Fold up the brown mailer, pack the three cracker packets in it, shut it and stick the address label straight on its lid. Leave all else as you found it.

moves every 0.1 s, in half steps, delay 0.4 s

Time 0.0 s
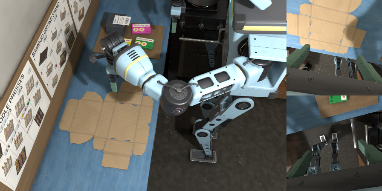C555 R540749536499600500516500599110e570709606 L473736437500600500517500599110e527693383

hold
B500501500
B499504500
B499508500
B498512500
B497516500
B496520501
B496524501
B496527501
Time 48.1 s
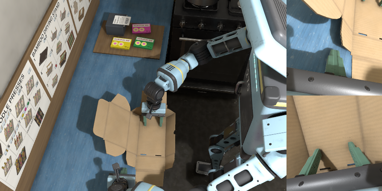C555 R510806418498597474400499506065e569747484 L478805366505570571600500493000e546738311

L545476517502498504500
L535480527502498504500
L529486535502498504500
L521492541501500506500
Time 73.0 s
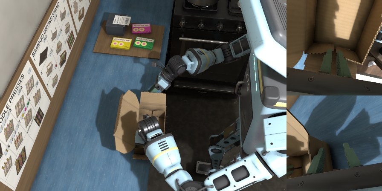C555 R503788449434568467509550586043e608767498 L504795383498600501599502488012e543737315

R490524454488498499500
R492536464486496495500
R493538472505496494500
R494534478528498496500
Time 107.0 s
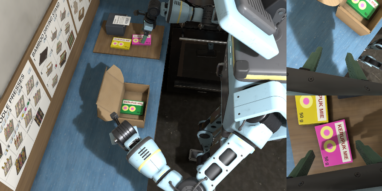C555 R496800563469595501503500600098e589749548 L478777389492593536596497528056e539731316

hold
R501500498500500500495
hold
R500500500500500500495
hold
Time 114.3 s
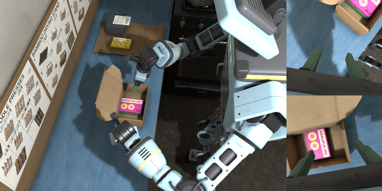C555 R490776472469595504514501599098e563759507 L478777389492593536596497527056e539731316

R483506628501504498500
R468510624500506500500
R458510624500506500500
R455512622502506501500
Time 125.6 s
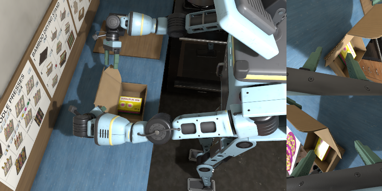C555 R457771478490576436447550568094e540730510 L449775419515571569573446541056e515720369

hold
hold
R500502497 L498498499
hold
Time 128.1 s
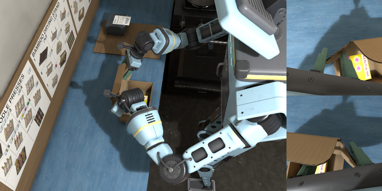C555 R476769471443582494491501600067e564757513 L468769422447582524540499592029e528736338

R524518488497532523500e537528481 L527522508510462520496
R517514491499516517496 L519516505506480515500
L507512500501494506496
R498502496500500500496
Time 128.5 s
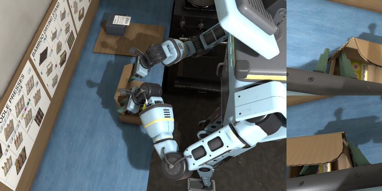C555 R481771468434574510516501599059e572764507 L474771423433574509512499599025e532744345

R498502499 L497504500498500499496
R500502497500498500496
L498502499500500500496
R498502499500500500496
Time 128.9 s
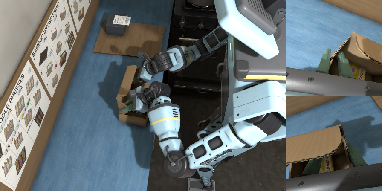C555 R483773467429569515524503597052e575766506 L476772423428569505503497600018e534748347

L498502499500500500497
R500500500500500500496 L500500500
L500500500500500500497
R500500500500500500496
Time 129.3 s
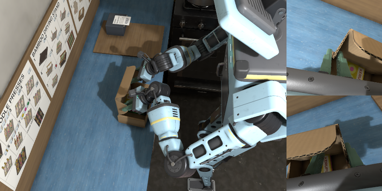C555 R483773467429569515523503597045e575767506 L476772424428569505504497600013e534748347

L500500500500500500497
R498500499500500500496
hold
R500500500500500500496
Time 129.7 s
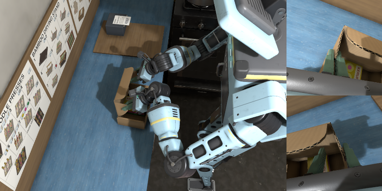C555 R483773467429569515523503597037e575767506 L476772424427569505504497600005e534748346

hold
R500500500500500500496 L499502502503500500506
hold
R500500500500500500496
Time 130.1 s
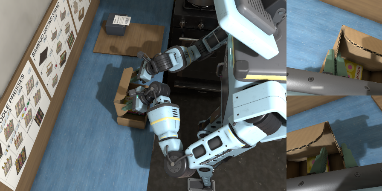C555 R483773467429569515523503597030e575767506 L476772423427569504504498600002e534748347

hold
R500500500500500500496
hold
R500500500500500500496
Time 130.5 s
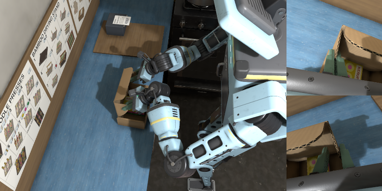C555 R483773467429569515523503597022e575767506 L476772424428569505504498600003e534748347

hold
R500500497500500500496
hold
R500500497500500500497
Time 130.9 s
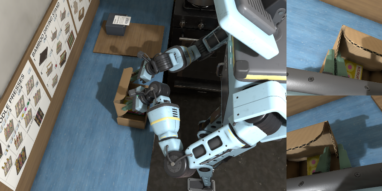C555 R483773467429569515523503597015e575767506 L476772424427569505504498600003e534748347

hold
R498500499500500500497
hold
R499498494
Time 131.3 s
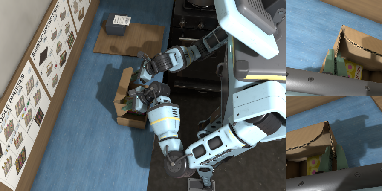C555 R483773467429569516524502597007e575767506 L476772423427569504504498600003e534748347

R499498494497498500500
R505502494499500504500 L509504502502502504500
R513504493501502511500 L517508501500502510500
R519508492502500517500 L524516498501502516500
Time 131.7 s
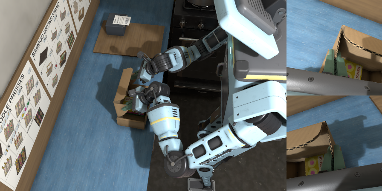C555 R483773468429569517524501597003e575766506 L476772423427569504503498600003e534748347

R520512490500498520500 L530522497503502520500
R519518492499498522500 L532530497505504519500
R518520493499498522506 L530534497505504519500
R515522494500494523500 L526536499504506521500
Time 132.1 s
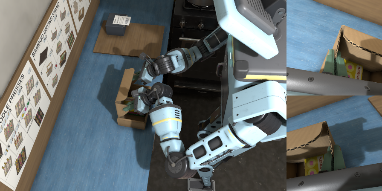C555 R486774467423561519525501597003e579768507 L479774423421561504504498600003e536750345

R514522495501492521500 L523536500503508520500
R512522497503490520500 L519536502500508520500e519510485
R511522496505490519500 L514534501498510519500e514506488
R508522496504492518500 L512532501496508515500
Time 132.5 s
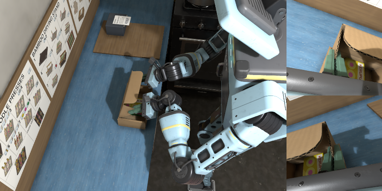C555 R489778467415549520524503597003e589771510 L484778422413548507505495600003e543755341

R506520495505494514500 L509530502496508512500
R506516495504494508500 L506528502496506509500
R504514495504494505500 L503524502496506505500
R502510494e498496509 L500520503
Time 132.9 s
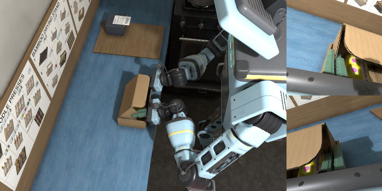C555 R492783467408534517519503598003e596772514 L487784421407534511510496599003e547757338

Re497496508 L500514503
hold
hold
R499500494501498498519
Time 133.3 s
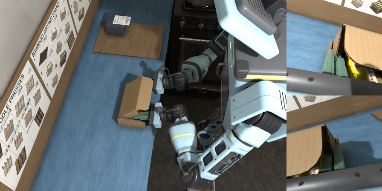C555 R493785467405529516517502599003e598772515 L488787421405528513513498599003e549758338

hold
hold
hold
R509498502
R550490500
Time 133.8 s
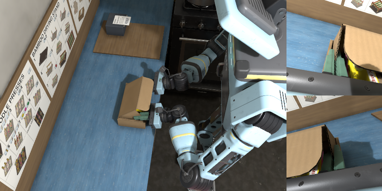C555 R493786466405528515516501599011e598772515 L488787421405528513513498599003e549758338

R585484507498498499500
R578486542487498497500e566482565
R547490574475494493500e548462595
R507488570479478484500e509438617
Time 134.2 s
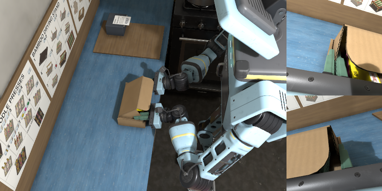C555 R497785466406529515516501599022e601772516 L488788421405529514514498599003e549758338

R480484550491460476500 L499502502500500500500
R467478527499452474500
R467480513503452472500
R470478507505454474500
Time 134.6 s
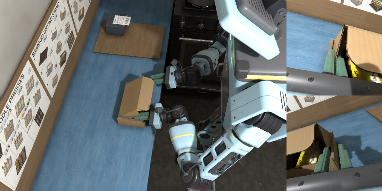C555 R509782476406535507511512599022e610764535 L488788421405529514514498599003e549758338

R472480507505456476500
R475484506506458479500
R474484505506460479500
R474486501503462480500
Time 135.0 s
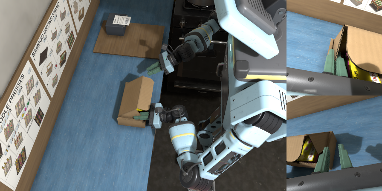C555 R502778481418551476480513597022e597745554 L488788421405529514514498599003e549758338

R477488497503462480500
R478490496504462478500
R465490480493466477500e439494474
R448488460476472472500e434534447
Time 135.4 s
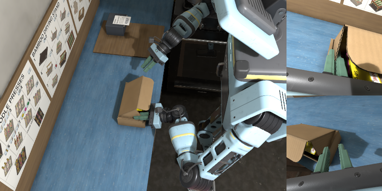C555 R497774482437564456453514587022e585729560 L488788421405529514514498599003e549758338

R438490445466478469500e426546426
R437490437463480469500
R441496432466482472500
R460502450476488482500
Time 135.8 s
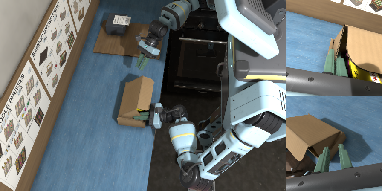C555 R490772479462571441436525572022e572727555 L488788421405529514514498599003e549758338

R483502479490496493500
hold
hold
hold
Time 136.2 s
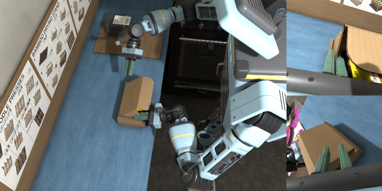C555 R477770465487559420435556552022e556733537 L488788421405529514514498599003e549758338

hold
hold
R500500503
hold
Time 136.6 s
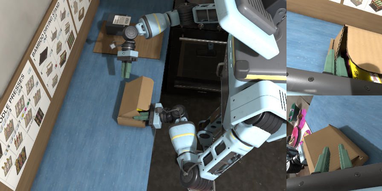C555 R476770464488557419436558550022e556733536 L488788421405529514514498599003e549758338

hold
R500500500500500500540
R500500500500500500540
R500500500500500500540
R500500500500500500540
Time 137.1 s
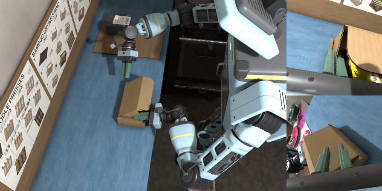C555 R476770465488557419436557551022e556733536 L488788421405529514514498599003e549758338

R500500500500500500539
hold
hold
hold
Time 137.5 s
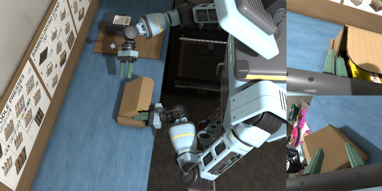C555 R476770465488557419436557550066e556733536 L488788421405529514514498599003e549758338

hold
R499514489
R497532470
R500546460
R502548461
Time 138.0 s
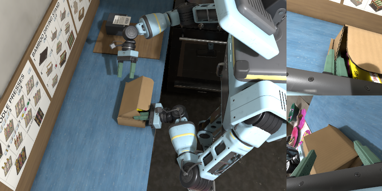C555 R476770465488557419436557551090e556733536 L488788421405529514514498599003e549758338

R505548471
R507544480
R506532492
hold
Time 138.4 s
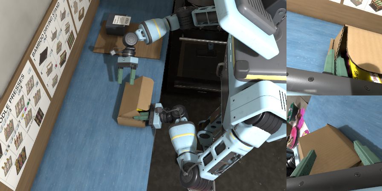C555 R476779458488557419436558550090e555737531 L488788421405529514514498599003e549758338

hold
R506506499
L497500498498498499540
L497498498498498499540
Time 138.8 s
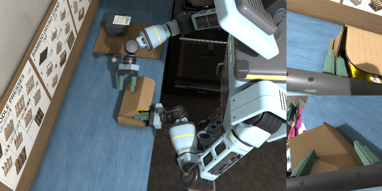C555 R477784455487557419436558550090e555740528 L489788421405529515515498599003e549758337

L497498500498498499540
L497498500499498502540
R500500500500500500500 L499500502500500500540
L500502500
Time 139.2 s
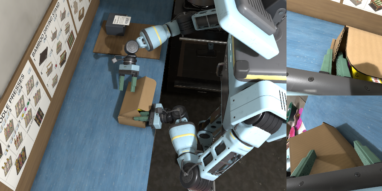C555 R478785455488557419436558550090e555741528 L488788421405529515515498599025e549758337

hold
hold
L501500498
L530490493497500500500
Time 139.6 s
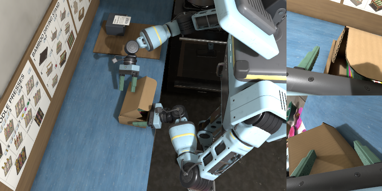C555 R477785455488557419436558550090e555741528 L488788421405529514515498599080e549758338

L572476485e523506477
L599474475502500501500e534508466
L606480470509500502500e544508463
L590482498520502490500
L564480541532504474500
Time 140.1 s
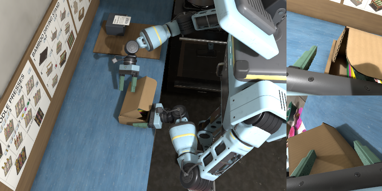C555 R477785455488557419436558550090e555741528 L493787420405529514515499599080e551758335

L538476579539506462500e498518539
L522474597542508454500e483516555
L508476589546508452500e483508542
L500484566549508452500e490500513
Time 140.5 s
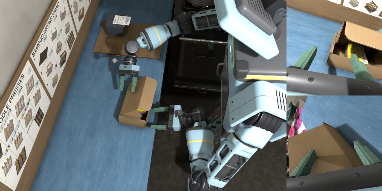C555 R478785455488557419436558550090e555741528 L513782418407533519516488598080e558761331

L492488550554506453500e493494492
L488492541554504453500e495492484
L473496532540504465500e489490489
L455504523519502485500e480488500
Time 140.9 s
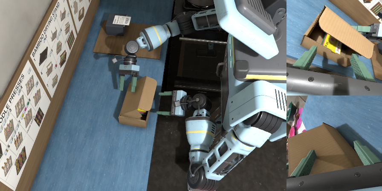C555 R477785455488557419436558550090e555741528 L517777437424553538510453587080e556763340

L462508514
hold
L498500499500500500500
hold
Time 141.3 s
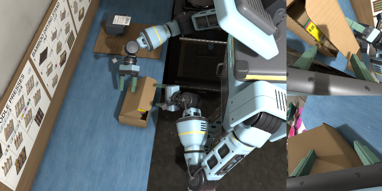C555 R478785455488557419436558550090e555741528 L513775445441557558495426567080e553761338

hold
hold
hold
L500498500
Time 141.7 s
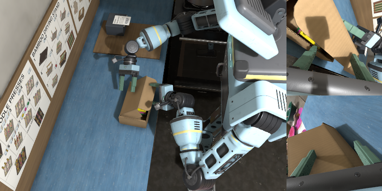C555 R477785455488557419436558550090e555741528 L510776446441557558494426567080e552761339

hold
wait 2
R516494505499512494500e517494531 L514528498500508500500
R530486510499522489500e533492553 L524554498501516498500
R527490511499516492500e528496539 L517548498
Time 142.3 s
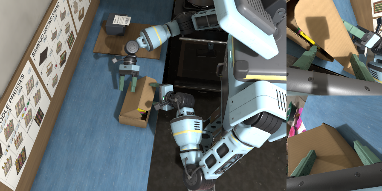C555 R477785455488557419436558550090e555741528 L510776446441557558494426567080e552761339

R510494503500506497500 L503528500500504500500
L492518501
L489516501
L489514501498500499500
